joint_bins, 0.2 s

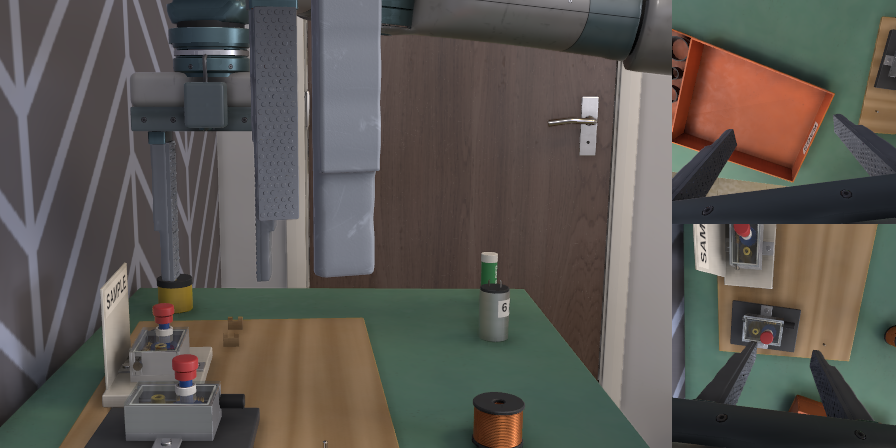R joints 98 24 -96 78 -83 88 160, 704 -127 174, 0 0 -100, -96 28 0, 70. L joints 103 28 -89 78 99 -99 50, 697 176 267, 0 0 -100, 0 -100 0, 128. Torso joints 673. Base. Camera 790 563 338, -27 -95 -18, -96 27 0

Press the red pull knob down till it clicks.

done
